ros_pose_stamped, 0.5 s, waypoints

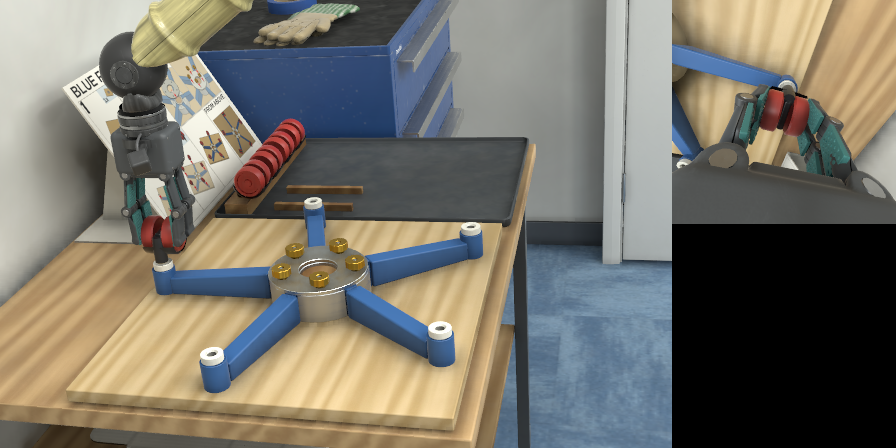R 965 -113 112, 2 -1 -100, 99 -10 2, 47. Base. Camera 481 1058 657, 18 -89 -42, -98 -15 -10
pose: {position: {x: 0.9647, y: -0.1126, z: 0.1115}, orientation: {x: 0.742, y: 0.671, z: 0.004, w: 0.008}}
gripper: {position: 0.0473}
base: {forward: 0.0000, left: 0.0000, turn_left: 0.000}

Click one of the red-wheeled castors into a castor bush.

pose: {position: {x: 0.9662, y: -0.1118, z: 0.1099}, orientation: {x: 0.742, y: 0.671, z: 0.003, w: 0.007}}
gripper: {position: 0.0377}
